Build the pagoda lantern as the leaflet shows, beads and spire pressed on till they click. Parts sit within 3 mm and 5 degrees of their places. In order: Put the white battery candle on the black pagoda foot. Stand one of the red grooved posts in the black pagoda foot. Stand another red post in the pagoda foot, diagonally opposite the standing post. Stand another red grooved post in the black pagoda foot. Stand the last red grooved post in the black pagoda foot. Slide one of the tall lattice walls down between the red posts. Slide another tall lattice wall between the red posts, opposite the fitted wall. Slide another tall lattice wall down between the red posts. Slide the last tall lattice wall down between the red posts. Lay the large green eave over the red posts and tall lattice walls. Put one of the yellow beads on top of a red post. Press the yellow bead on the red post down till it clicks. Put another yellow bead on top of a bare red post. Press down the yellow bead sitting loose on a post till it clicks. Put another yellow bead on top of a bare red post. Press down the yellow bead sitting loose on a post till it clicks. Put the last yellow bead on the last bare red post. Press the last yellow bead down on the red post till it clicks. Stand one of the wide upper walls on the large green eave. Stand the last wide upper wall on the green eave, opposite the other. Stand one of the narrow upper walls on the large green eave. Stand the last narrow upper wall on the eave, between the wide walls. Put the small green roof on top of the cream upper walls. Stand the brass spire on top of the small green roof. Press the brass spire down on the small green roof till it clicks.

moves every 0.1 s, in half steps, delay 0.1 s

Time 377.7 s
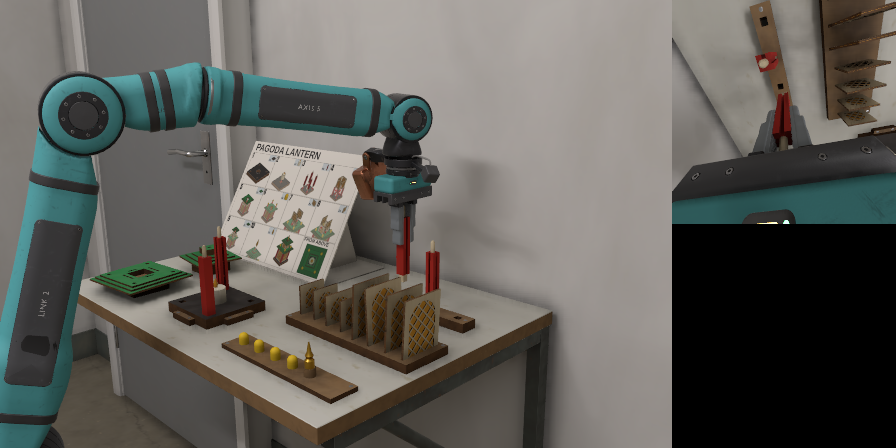C514 R523582571500600500426500433018

R355468505
R346484507
R342494507
R342496507
R342496507
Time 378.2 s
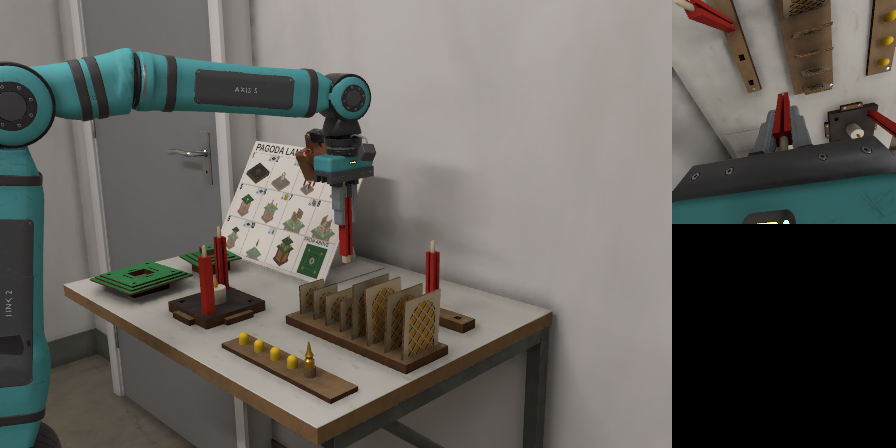C514 R493576573501600500426500433018

R342496507
R342496507
R342496507
R343496506
R342498507
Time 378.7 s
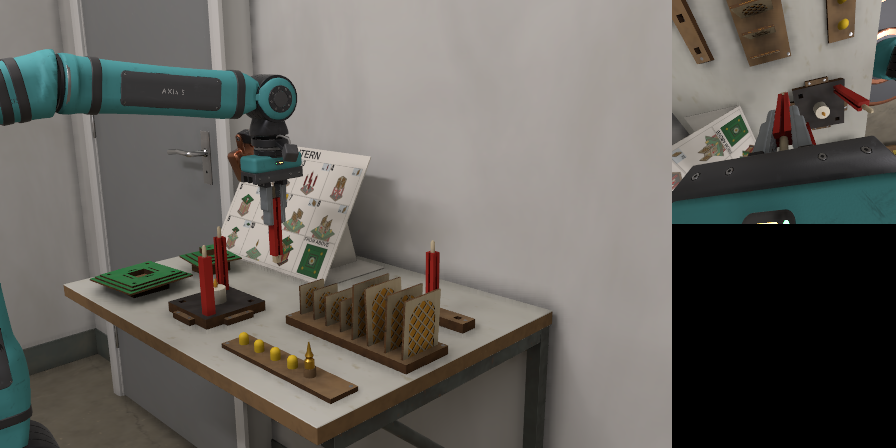C514 R459576575501600500426500433018

R342500507
R344506506
R360526505
R383552504
R418578505
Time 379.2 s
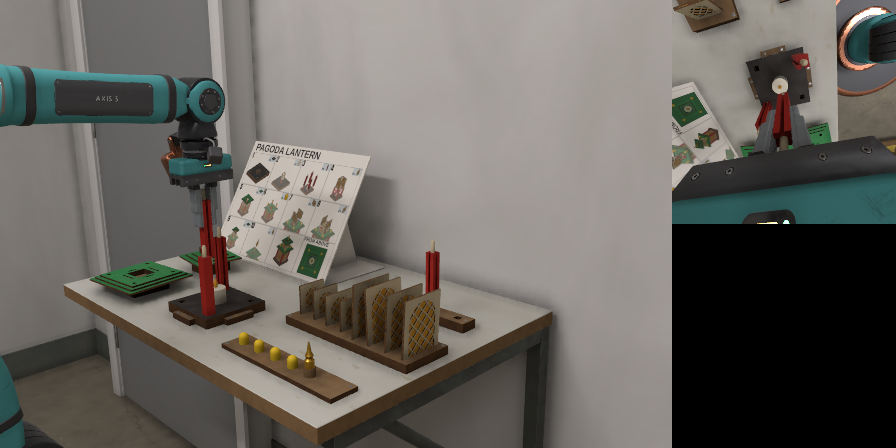C514 R430577576501600500426500433018

R451590503
R475574500
R489548501
R496522501
hold
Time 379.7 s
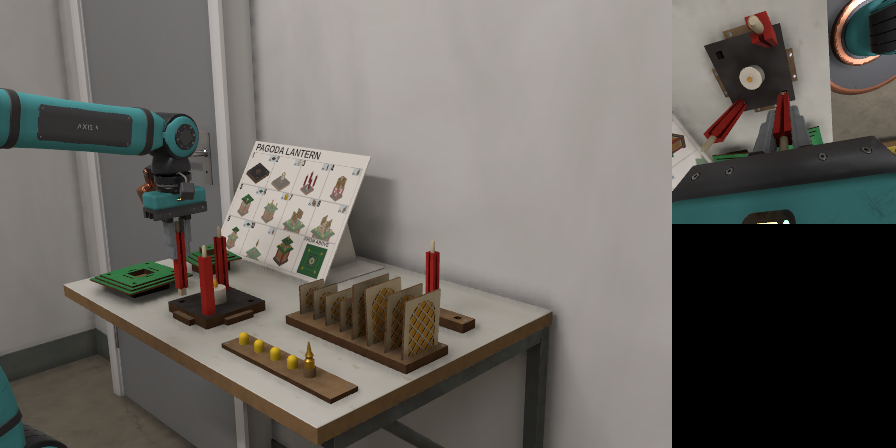C514 R419594577500600500426500433018

hold
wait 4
R498504499
R496512499
R496520499
R499522497
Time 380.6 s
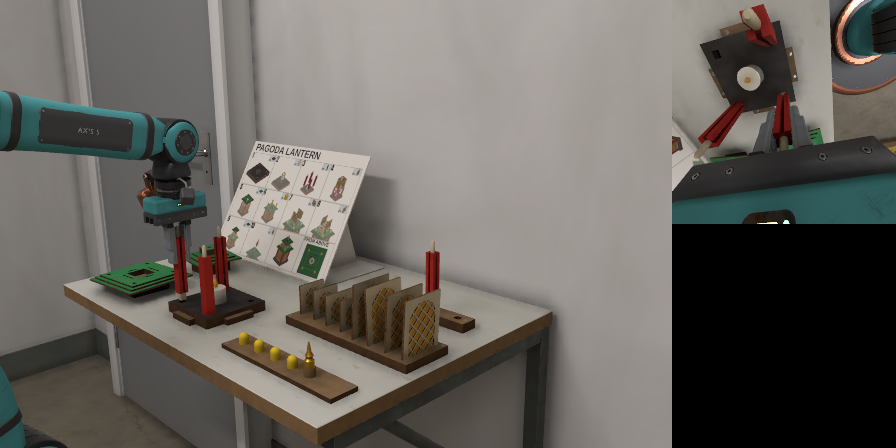C514 R419596577500600500426500433018

R499520497
R499516497
R498510499
hold
hold
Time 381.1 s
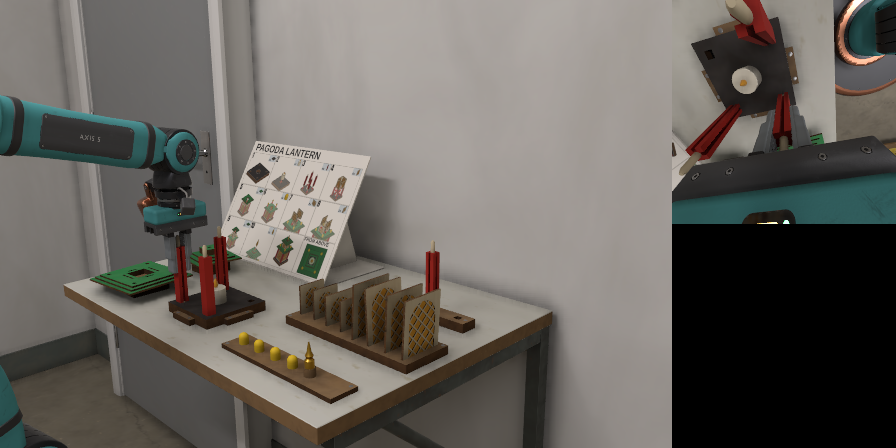C514 R419600577500600500426500433018

R498498499
hold
hold
R498498499500500500511
hold
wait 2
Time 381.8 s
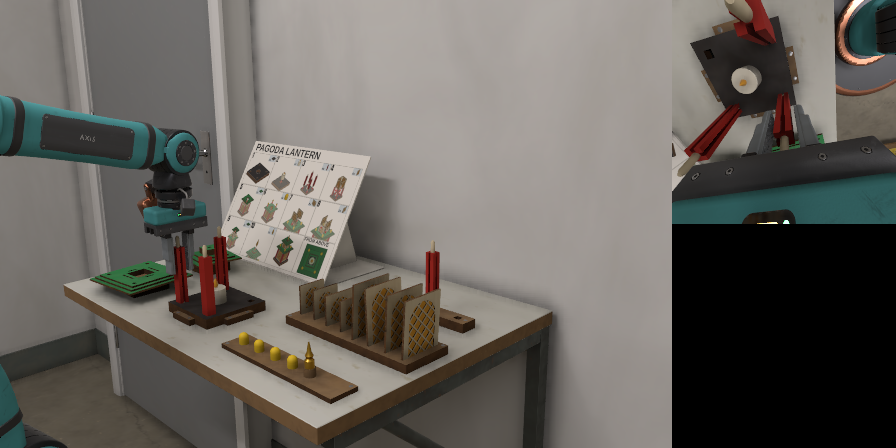C514 R419600577500600500426500433029

hold
hold
R499484497
R499468497
R499436497
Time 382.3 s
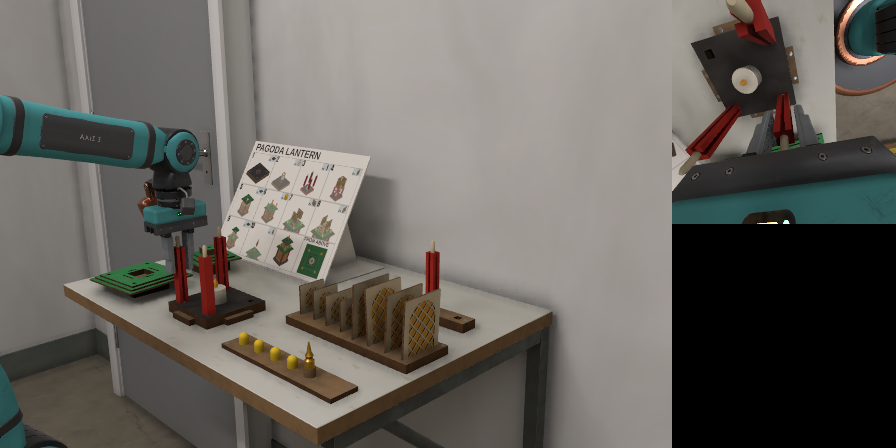C514 R419599577500600500426500433029

R498410499
R500388500
R505380497
R525390495
R549410493
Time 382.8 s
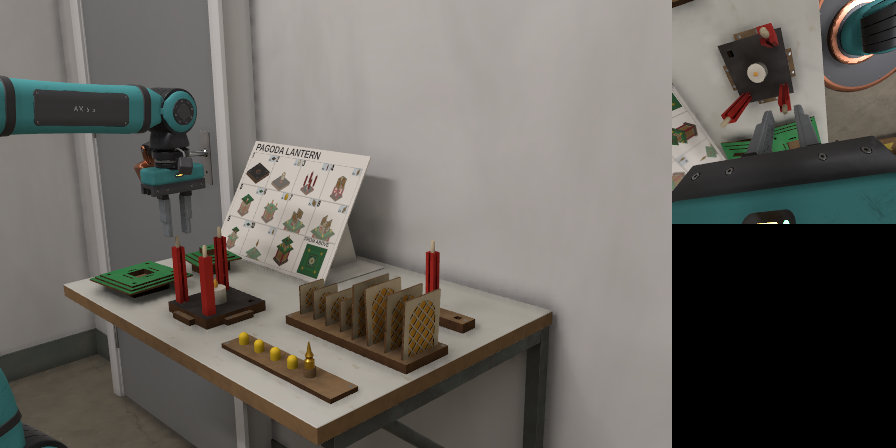C514 R420576577500600500426500432029

R586440488
R617466483
R637486479
R646496478
R650498477
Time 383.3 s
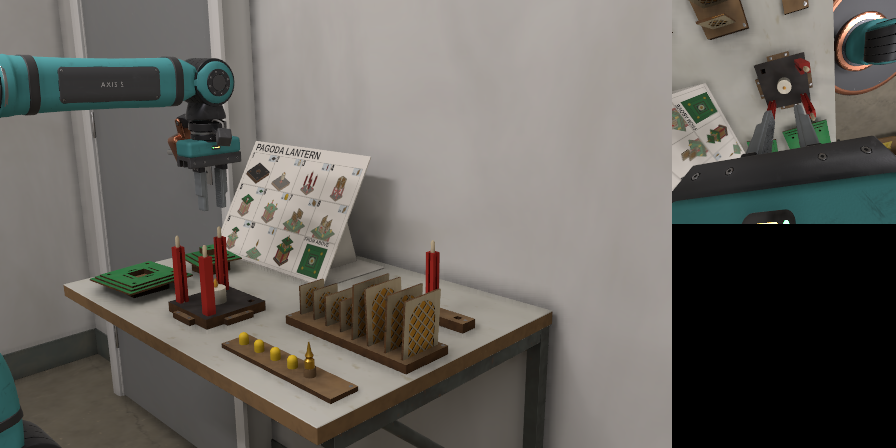C514 R440568574499600500426500433029

R651498475
R651498475
R651500475499500497503
R652500478
R652500478
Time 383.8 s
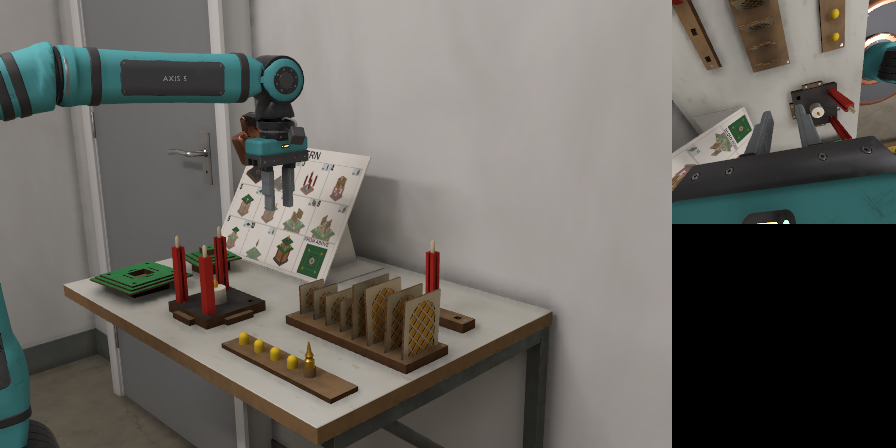C514 R475568569499600500426500433032

R652498478
R651498475
R651498475
R650500477
R650500477
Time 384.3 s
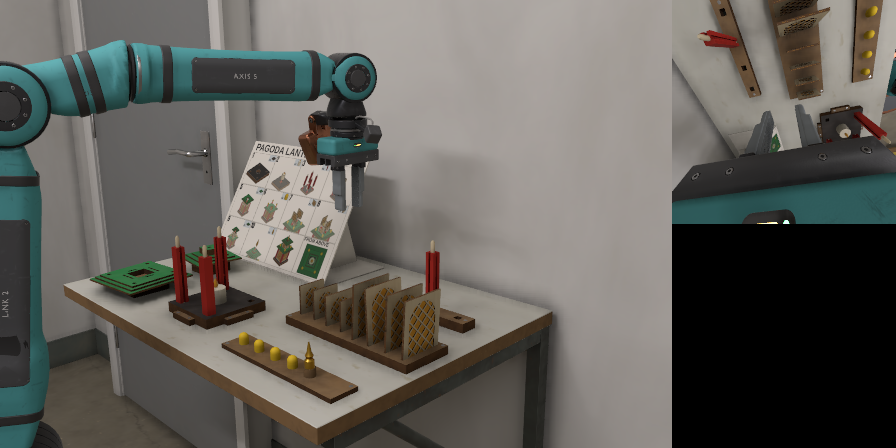C514 R508567565499600500426500433032

R648500479
R637510479
R618524481
R584546487
R553562492
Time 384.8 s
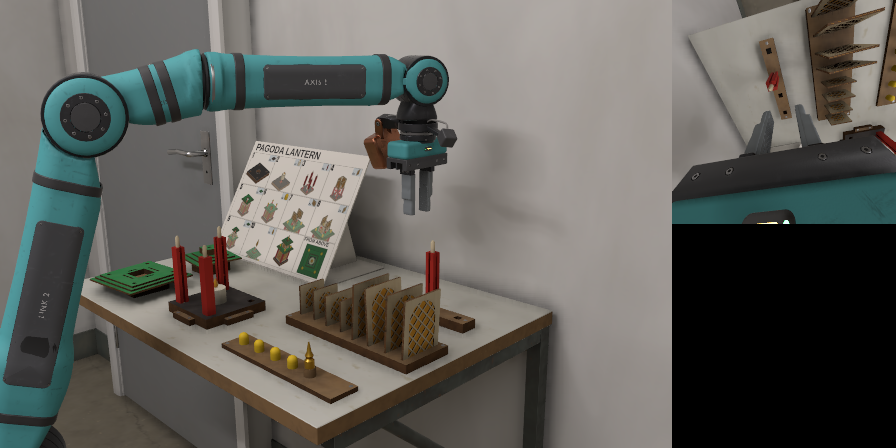C514 R536571560499600500426500433032

R524558497
R509540499
R500518500
R498506499
hold
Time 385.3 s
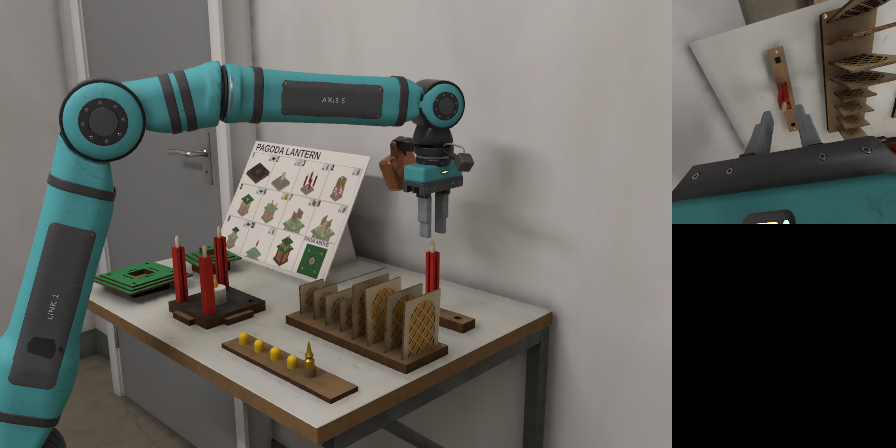C514 R539580560500600500426500433032

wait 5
R496498501
hold
hold
R497496501
hold
hold
R498510499
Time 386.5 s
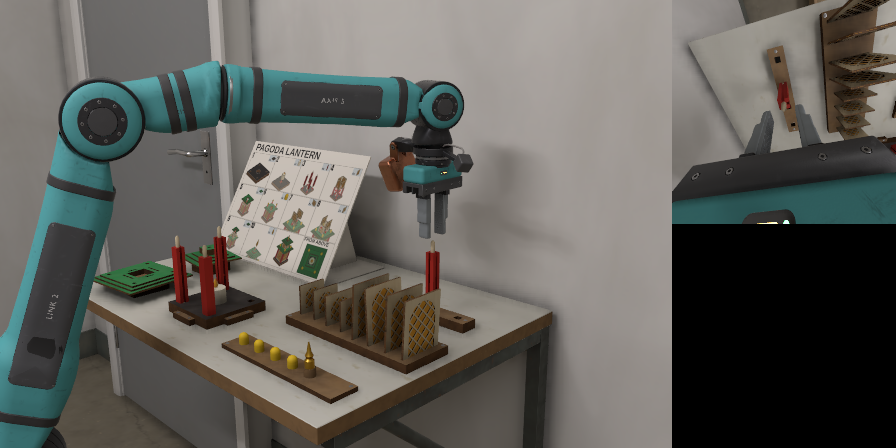C514 R539580560500600500426500433032

R498524499
R498548499
R497564501
R497576501
R497576501
